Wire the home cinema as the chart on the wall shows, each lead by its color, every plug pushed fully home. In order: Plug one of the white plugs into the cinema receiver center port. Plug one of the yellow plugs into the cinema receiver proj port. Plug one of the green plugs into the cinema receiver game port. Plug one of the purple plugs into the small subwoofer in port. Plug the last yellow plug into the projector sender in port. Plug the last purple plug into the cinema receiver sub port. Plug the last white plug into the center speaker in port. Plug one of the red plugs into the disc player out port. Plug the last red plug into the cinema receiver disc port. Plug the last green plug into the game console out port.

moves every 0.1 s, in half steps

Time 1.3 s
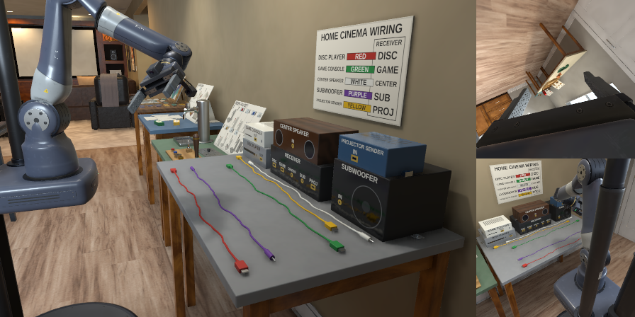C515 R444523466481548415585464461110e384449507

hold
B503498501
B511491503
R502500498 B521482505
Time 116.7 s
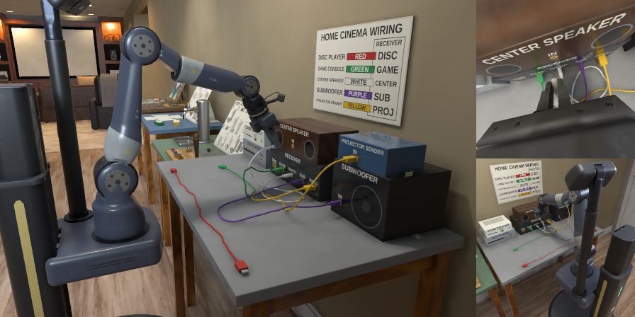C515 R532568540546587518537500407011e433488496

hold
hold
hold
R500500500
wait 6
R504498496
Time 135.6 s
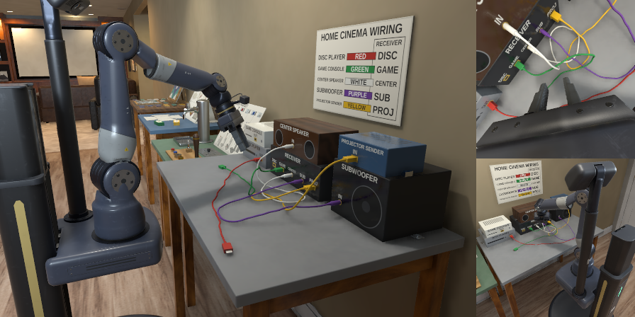C515 R505569532544589487471501404033e417485491

R484508393498532500500
R485518391500532500500
R485524391500530502500
R485526391498530502500
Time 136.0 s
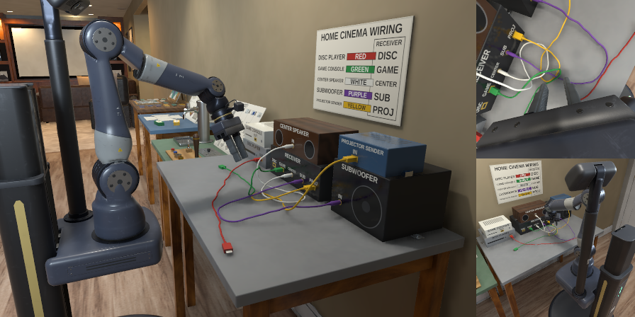C515 R502572512541589479452501412033e410485485

R484526393498530500500
R486526394500530500500
R485526391500532500500
R485526391498532500500
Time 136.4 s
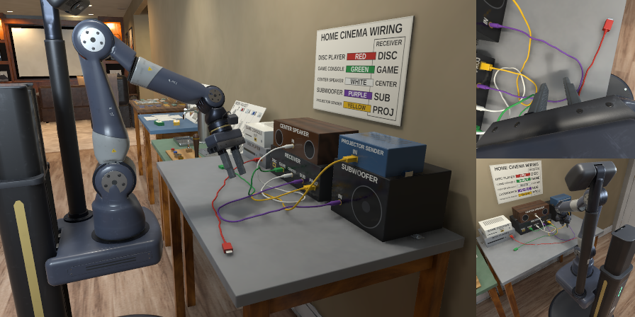C515 R498578485533589469431501428033e407485485

R486526394498530500500
R487528390500530500500
R485528391500530500500
R484526393498530502500
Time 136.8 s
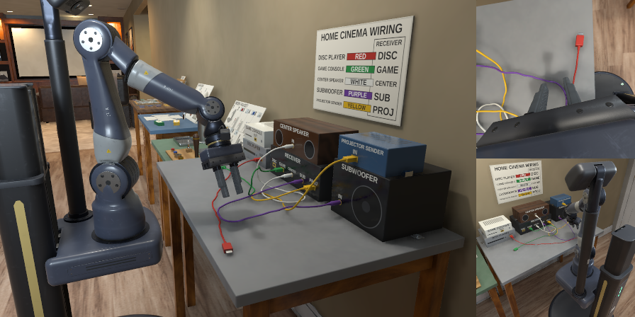C515 R495584462526589463417501445033e410485486

R486524394498530502500
R489524402498528500500
R490520416498524500500
R492516431498520500500
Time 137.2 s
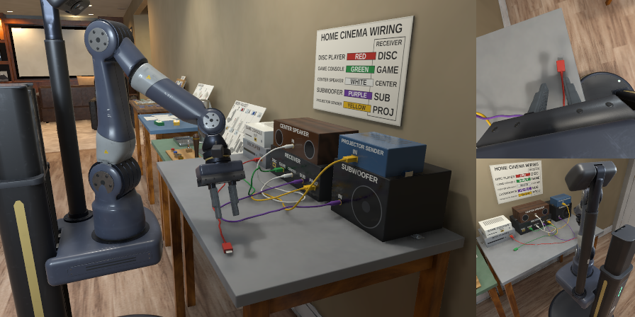C515 R492589443518589458408500461033e418485484

R496510451500514500500
R498506470500508500500
R500504486
R500502496
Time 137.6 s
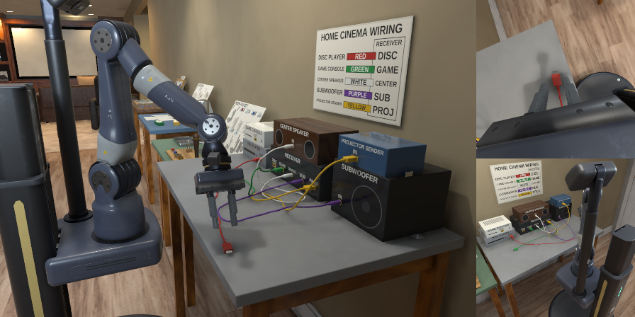C515 R491591434514589457405500470033e421485482

hold
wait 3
R502500502
hold
hold
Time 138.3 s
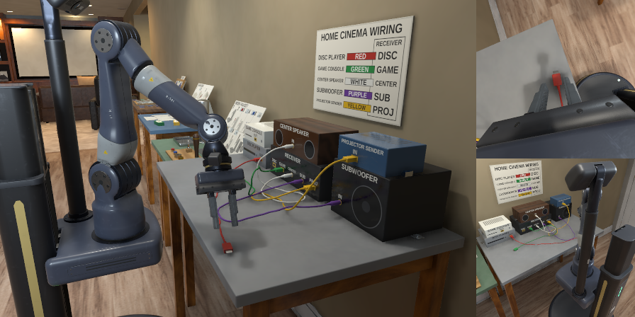C515 R492591434514589457405500470033e422486482

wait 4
R500512496500504500500
R501524492500508500500
R503538488500510500500
R504546486500512500500
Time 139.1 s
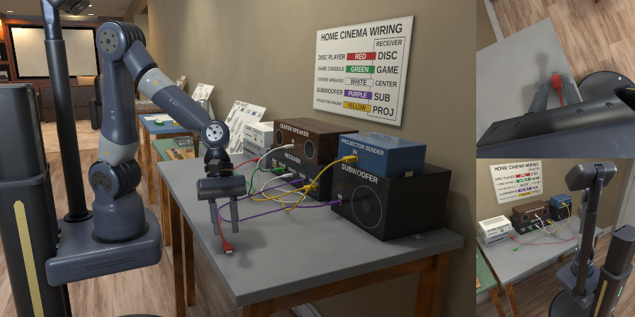C515 R492595433512589456404500474033e427486480

R503544488
R501532492500504500500
R498518496
R500508498
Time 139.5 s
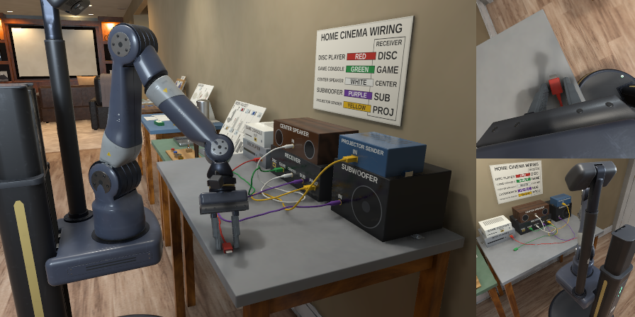C515 R492603431509589456402500479033e434488477

R500504500500500500467
hold
hold
hold
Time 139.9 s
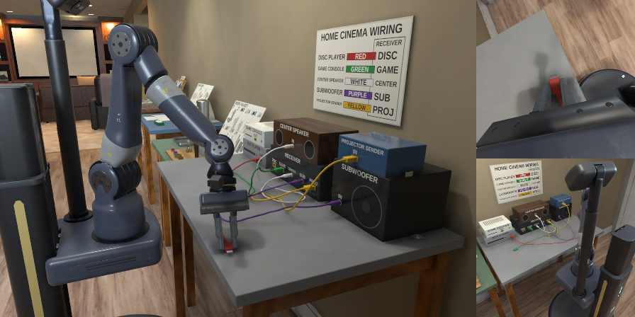C515 R493603431510589456402500479021e434488477

hold
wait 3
R498498500
R498490504
R499474512500496500500
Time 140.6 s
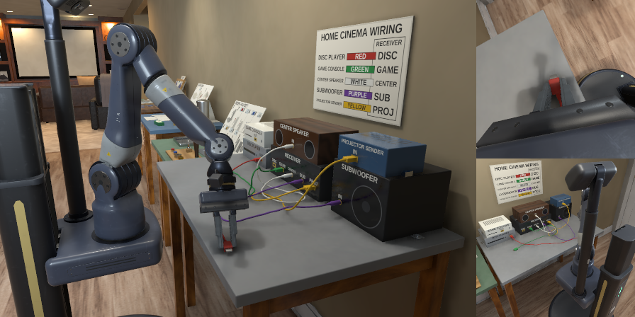C515 R492603431509589456402500479020e433488477

R500458520500492500500
R502442532500486500500
R507432545500480500500
R509426557500474500500
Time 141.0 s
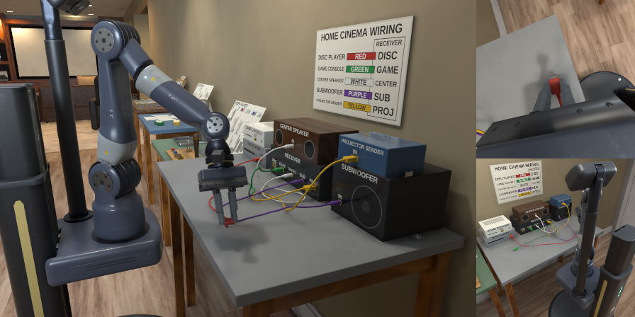C515 R493591438514589457405500469020e421485482

R512426566500470500500
R513430574500468500500
R514436582502468500500
R518444587502466500500
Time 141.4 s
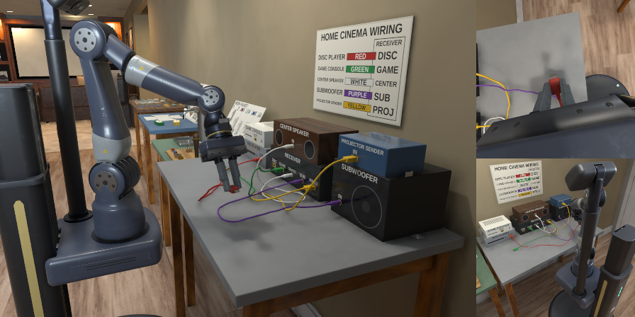C515 R496574457525589462416500445020e407485486

R519452593500466500500
R519462597500466500500
R519472599502466500500
R520480603502466500500
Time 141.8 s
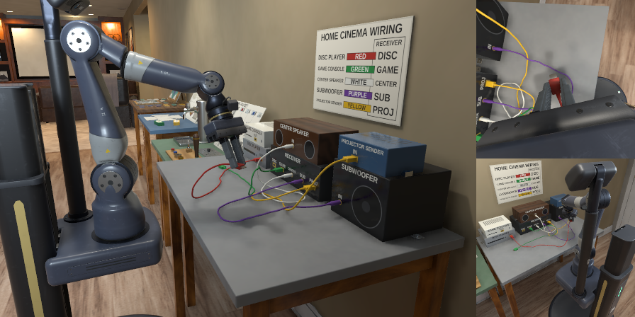C515 R500566478534589469433500426020e401485485

R522484605502466500500
R524488607502466500500
R522492605502466500500
R520492603500466500500
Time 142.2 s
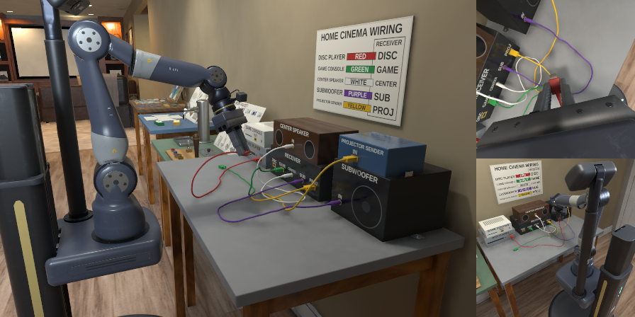C515 R504564498540589477451500413020e405485483

R520492603500466500500
R522492605502466500500
R522494607502466500500
R522504603502466500500
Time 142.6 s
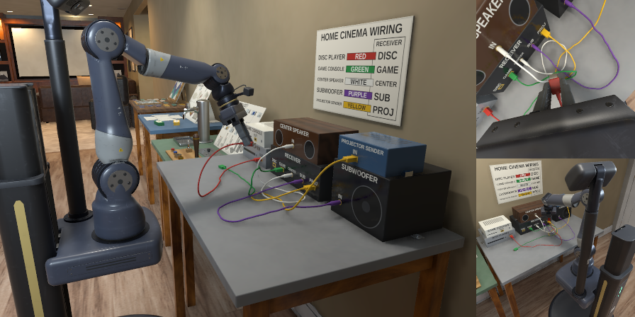C515 R508562524545589489477500403020e412485486

R521516597502466500500
R517530593502466500500
R516546590500466500500
R514558582500466500500
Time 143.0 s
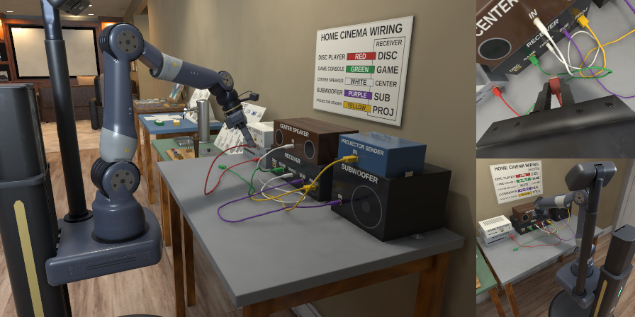C515 R511568541546589499499500400020e421486493

R512568582502466500500
R511572580502466500500
R513570574502468500500
R520566567502472500500
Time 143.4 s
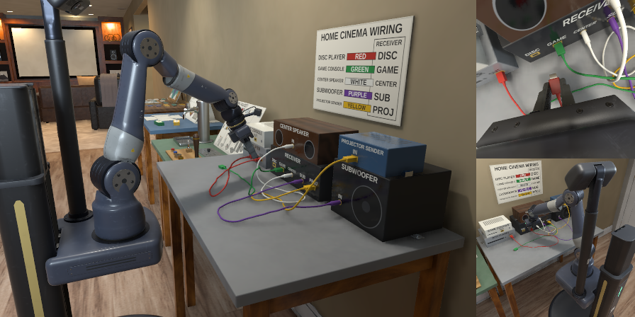C515 R514584561544589512526500403020e432489504

R525562559500476500500
R527548545500484498500
R523534531502492498500
R516520518502496500500
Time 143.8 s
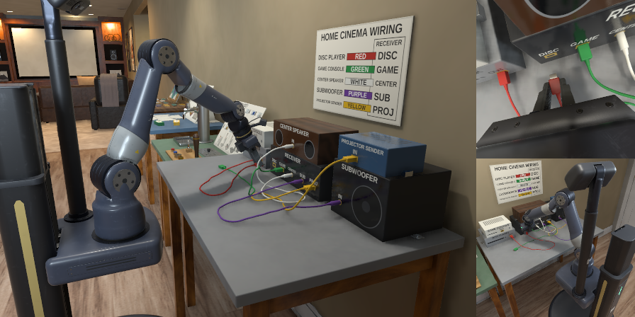C515 R519594570543589516536500407020e441494512

R511512509
hold
hold
R500498498
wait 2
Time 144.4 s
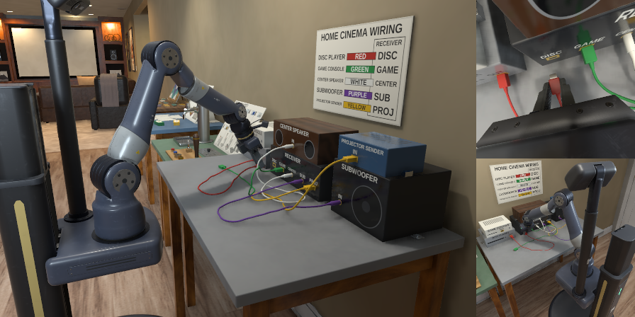C515 R520595571542589517536500407020e443495514

hold
R498498496
hold
hold
R498498498
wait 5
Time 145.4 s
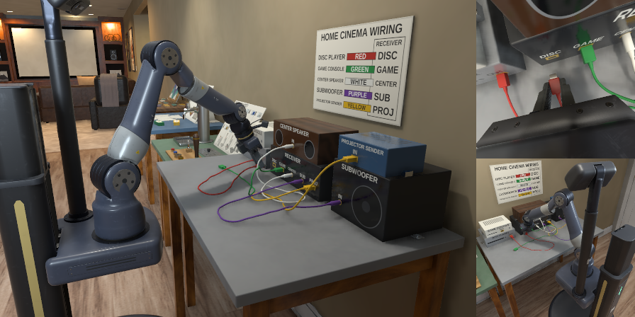C515 R520595570542589517536500407020e443495514

R508498499
R518496498
R528496499
R532498500
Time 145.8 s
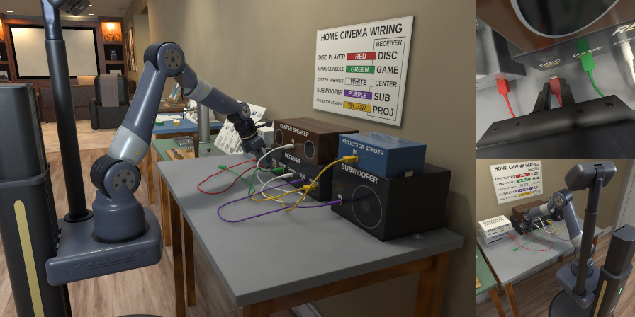C515 R524594571542589517537500407020e445496514

R530500504
R525498507500500498500
R521498507
R521496507502500496500
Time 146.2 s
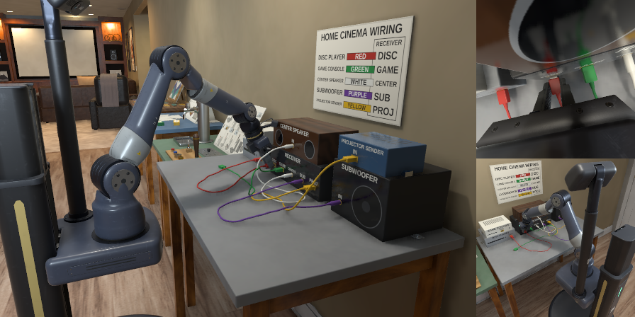C515 R529595572542589516536500407020e448499516

R521496507
R521496507
hold
hold
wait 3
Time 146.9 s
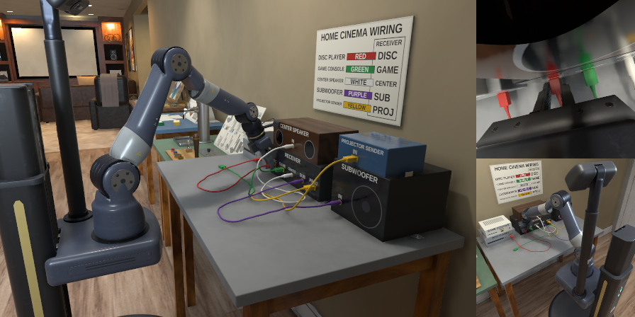C515 R531595572542589516536500407020e450499517

R504496500
R496496498
R495496495
hold
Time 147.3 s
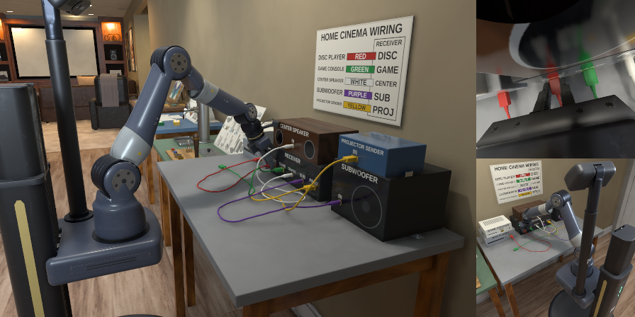C515 R531595572543588517537500407020e449499516

hold
R496496496498500500513
hold
R496496498500500500500
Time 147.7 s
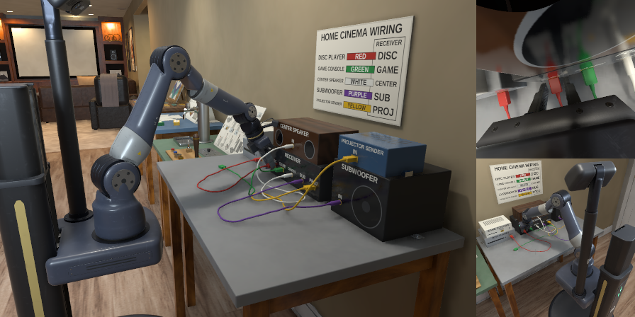C515 R530595572544588517537500407033e449499516

hold
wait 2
R496494496
R491486495
R483478494500498500500
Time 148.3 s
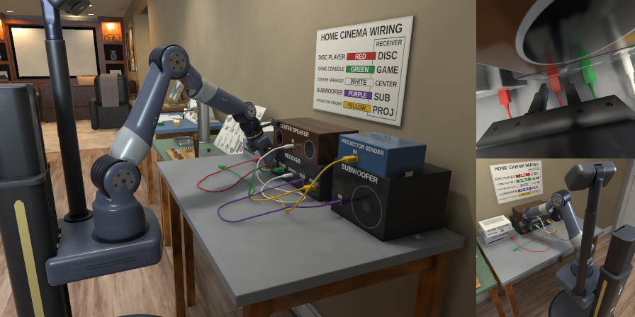C515 R529593572543589517537500407033e447498515

R477472493500494500500
R469470492500488500500
R461472493500482500500
R456478497500474500500
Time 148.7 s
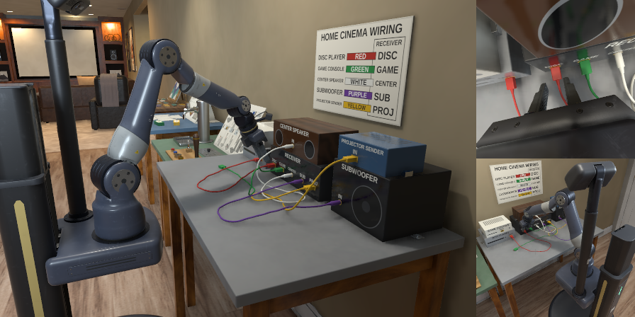C515 R523588571542588520544500410033e441494511

R454484501500468500500
R455490505502464500500
R455496507502462500500
R455498507500462500500
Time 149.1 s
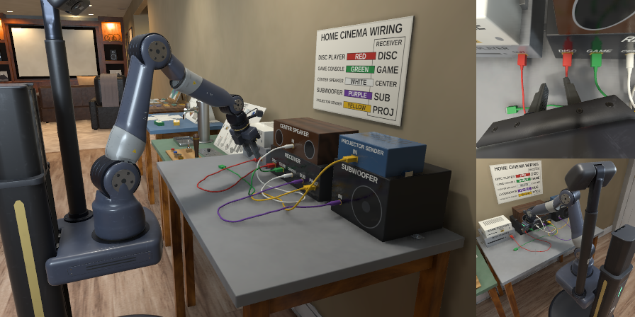C515 R513585572536588531566500425033e436491506

R455498509500462500500
R456498515500462500500
R461500520500462500500
R467502524500462502500
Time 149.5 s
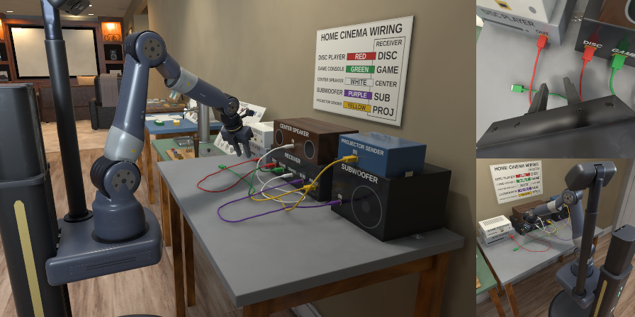C515 R505585574527588539582499443033e433490504

R470502529502462502500
R474504533502462500500
R476504535500462500500
R476506535500462500500
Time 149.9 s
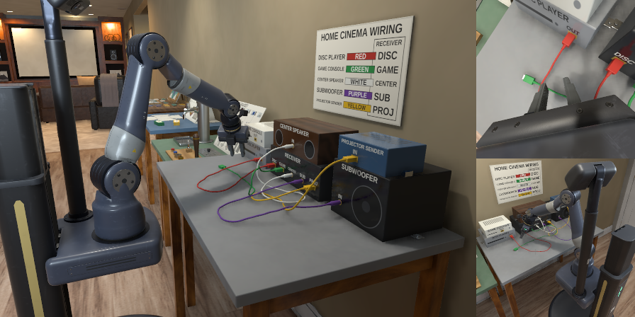C515 R499586581515588545595500469033e436491507

R472506533502460500500
R468508529502462500500
R465508524500462500500
R463508522500462500500
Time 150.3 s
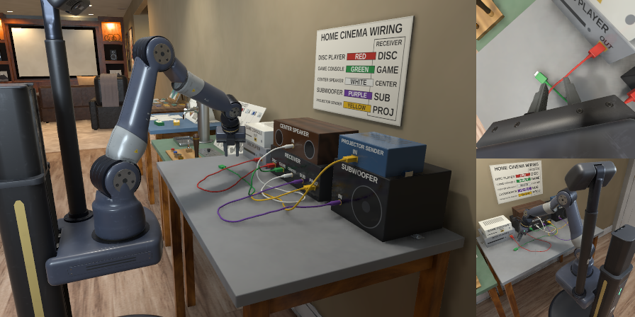C515 R491588589500588547600500501033e438493511

R464508518502464500500
R470510515502472500500
R477510511500476500500
R483504508500484500500
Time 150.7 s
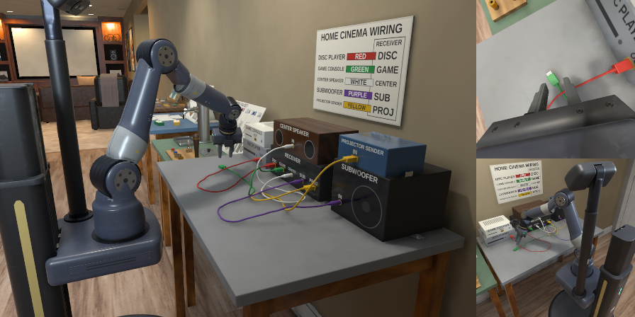C515 R485591592489588546597499524033e440494514

R490502503500490502500
hold
R498500498
hold
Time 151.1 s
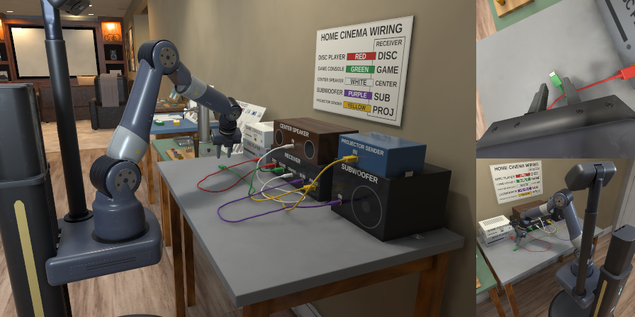C515 R483591593486588546596500528033e440495515

hold
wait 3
R500504500502494500500
R498512502502486500500
R498520504500478500500
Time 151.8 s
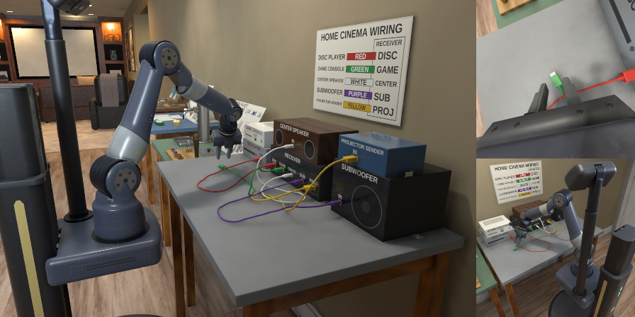C515 R483592593485588546595500531033e442496516

R497526506500470500500
R497532508500470500500
R497534508500476500500
R495530505500486500500
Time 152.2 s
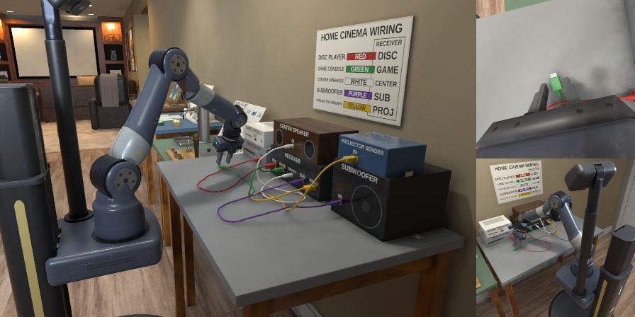C515 R482599595475588541586500552033e447500521

R496524504
R498516502
R498508500
R498502498
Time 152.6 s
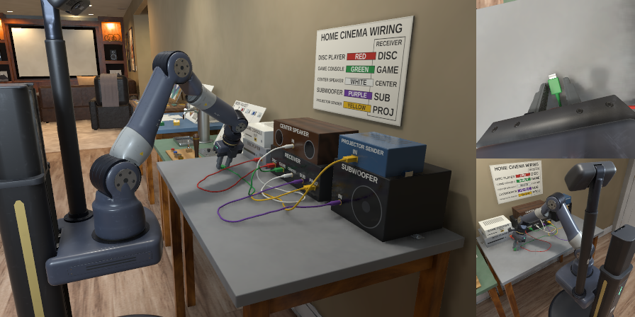C515 R482603596474588540584500553033e449502523

hold
R498502498500498500500
R498502498500498500467
R500502498500500500500
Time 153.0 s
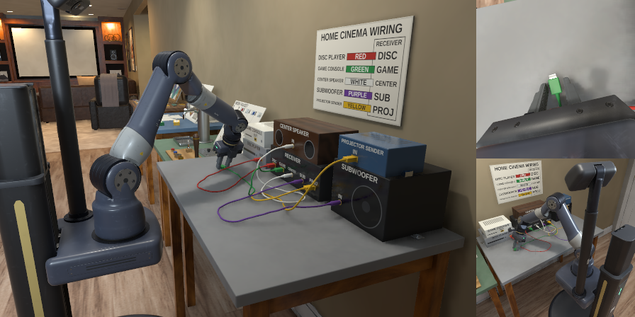C515 R482603596474588540584500554033e449502523

hold
hold
hold
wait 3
R500496498
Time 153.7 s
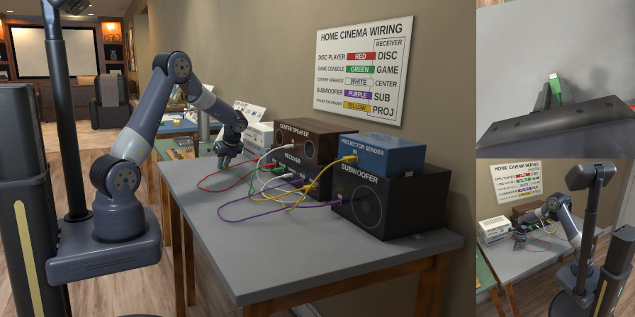C515 R482603596474588540584500554020e449502523

R500488496
R503478494500504500500
R507470493500508500500
R509466495500514500500
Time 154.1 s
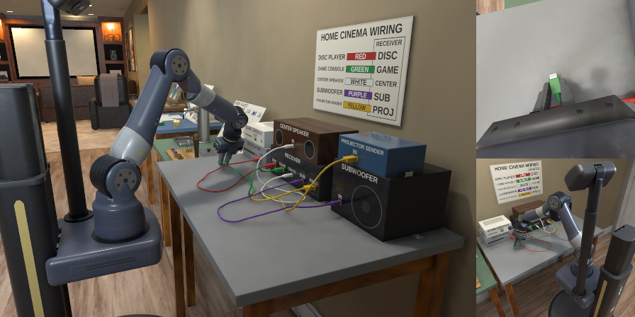C515 R483599595476588541586500550020e447500521

R510468499500522500500
R509474505500530500500
R511478507500534500500
R511480509500534498500
